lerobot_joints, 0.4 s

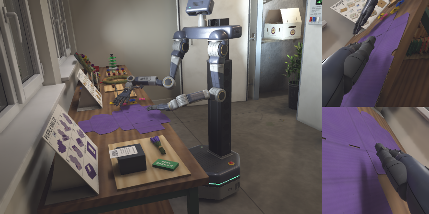R joints -8 33 54 70 28 -81 -87, 575 -266 747, 26 15 -95, 73 62 29, 28, tips 55 104 74, 26 141 101, 4 153 102, -17 145 97, -40 123 85. L joints 10 6 -5 85 60 -74 -80, 455 60 731, 16 -37 -91, -37 83 -41, 27, tips 55 -104 74, 26 -140 102, 5 -153 102, -18 -145 97, -40 -123 85. Torso joints 529. Base. Camera 1277 1556 1346, -46 -83 -30, -86 50 -7
{"right_j1.pos": -7.9, "right_j2.pos": 32.6, "right_j3.pos": 53.8, "right_j4.pos": 70.3, "right_j5.pos": 27.9, "right_j6.pos": -81.5, "right_j7.pos": -86.5, "right_grip.pos": 29, "right_thumb_x.pos": 55.0, "right_thumb_y.pos": 104.1, "right_thumb_z.pos": 74.2, "right_index_x.pos": 26.2, "right_index_y.pos": 140.7, "right_index_z.pos": 100.5, "right_middle_x.pos": 4.1, "right_middle_y.pos": 153.0, "right_middle_z.pos": 101.8, "right_ring_x.pos": -17.4, "right_ring_y.pos": 144.6, "right_ring_z.pos": 97.3, "right_little_x.pos": -40.1, "right_little_y.pos": 122.6, "right_little_z.pos": 85.4, "left_j1.pos": 9.5, "left_j2.pos": 6.1, "left_j3.pos": -4.9, "left_j4.pos": 84.9, "left_j5.pos": 60.0, "left_j6.pos": -73.7, "left_j7.pos": -79.5, "left_grip.pos": 29, "left_thumb_x.pos": 55.2, "left_thumb_y.pos": -104.1, "left_thumb_z.pos": 74.1, "left_index_x.pos": 26.0, "left_index_y.pos": -139.6, "left_index_z.pos": 101.7, "left_middle_x.pos": 4.6, "left_middle_y.pos": -153.4, "left_middle_z.pos": 101.8, "left_ring_x.pos": -17.7, "left_ring_y.pos": -144.7, "left_ring_z.pos": 97.3, "left_little_x.pos": -40.2, "left_little_y.pos": -122.7, "left_little_z.pos": 85.2, "t1.pos": 529.2, "forward.pos": 0.0, "left.pos": 0.0, "turn_left.pos": 0.0}

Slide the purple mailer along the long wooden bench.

{"right_j1.pos": -6.2, "right_j2.pos": 28.6, "right_j3.pos": 51.4, "right_j4.pos": 69.0, "right_j5.pos": 36.3, "right_j6.pos": -80.9, "right_j7.pos": -86.8, "right_grip.pos": 29, "right_thumb_x.pos": 55.1, "right_thumb_y.pos": 104.1, "right_thumb_z.pos": 74.2, "right_index_x.pos": 26.4, "right_index_y.pos": 143.5, "right_index_z.pos": 96.9, "right_middle_x.pos": 4.1, "right_middle_y.pos": 152.7, "right_middle_z.pos": 102.1, "right_ring_x.pos": -17.2, "right_ring_y.pos": 144.8, "right_ring_z.pos": 97.0, "right_little_x.pos": -40.1, "right_little_y.pos": 122.6, "right_little_z.pos": 85.3, "left_j1.pos": 9.5, "left_j2.pos": 6.2, "left_j3.pos": -4.9, "left_j4.pos": 85.1, "left_j5.pos": 60.0, "left_j6.pos": -73.8, "left_j7.pos": -79.3, "left_grip.pos": 29, "left_thumb_x.pos": 55.3, "left_thumb_y.pos": -104.0, "left_thumb_z.pos": 74.2, "left_index_x.pos": 26.9, "left_index_y.pos": -141.7, "left_index_z.pos": 98.7, "left_middle_x.pos": 4.8, "left_middle_y.pos": -153.0, "left_middle_z.pos": 102.2, "left_ring_x.pos": -18.0, "left_ring_y.pos": -144.3, "left_ring_z.pos": 97.4, "left_little_x.pos": -40.2, "left_little_y.pos": -122.7, "left_little_z.pos": 85.2, "t1.pos": 528.1, "forward.pos": 0.0, "left.pos": 0.1, "turn_left.pos": 0.0}
